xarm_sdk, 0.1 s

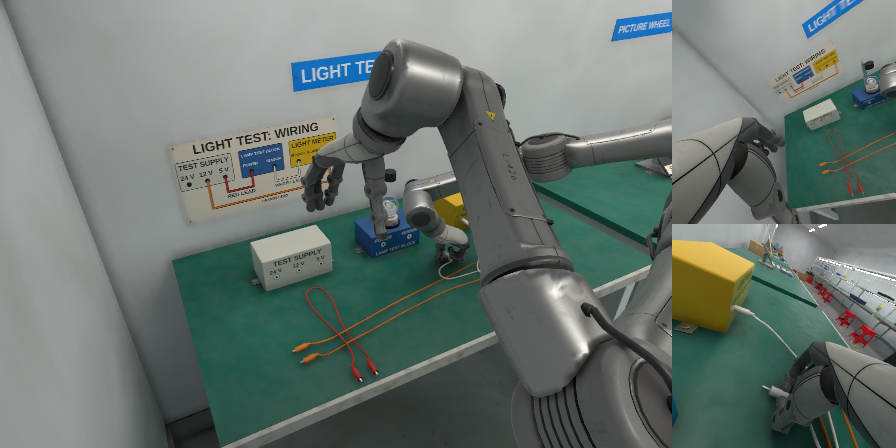R 610 -40 1, 10 -9 -99, -64 -77 1, 0, tips 18 41 121, 20 62 122, 7 47 76, -11 43 67. L 448 505 453, 0 0 -100, -100 0 0, 104, tips 9 10 133, 25 -112 135, 7 -113 135, -11 -113 131. Base. Camera 46 898 777, 64 -57 -52, -68 -73 -4
right.set_servo_cartesian([609.8, -39.9, 1.3, 179.7, -8.0, -39.8])
right.set_gripper_position(0)
right.move_thumb(18.1, 40.7, 121.2)
right.move_index(20.2, 61.9, 122.3)
right.move_middle(6.9, 46.8, 75.6)
right.move_ring(-10.7, 43.2, 67.0)
left.set_servo_cartesian([447.8, 505.3, 452.6, 179.9, -0.1, -90.0])
left.set_gripper_position(850)
left.move_thumb(8.8, 9.9, 133.1)
left.move_index(24.9, -112.5, 134.8)
left.move_middle(6.5, -112.5, 135.3)
left.move_ring(-11.4, -113.2, 131.3)
base.move(0.0, 0.0, 0.0)

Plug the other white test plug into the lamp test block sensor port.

right.set_servo_cartesian([609.5, -40.1, 0.2, 179.7, -8.1, -39.7])
right.move_thumb(21.1, 63.8, 111.2)
right.move_index(23.5, 41.6, 110.4)
right.move_middle(6.9, 46.8, 73.4)
right.move_ring(-10.7, 43.7, 64.0)
left.set_servo_cartesian([448.0, 505.3, 452.6, 179.9, 0.0, -90.0])
base.move(0.2, -0.1, 0.0)
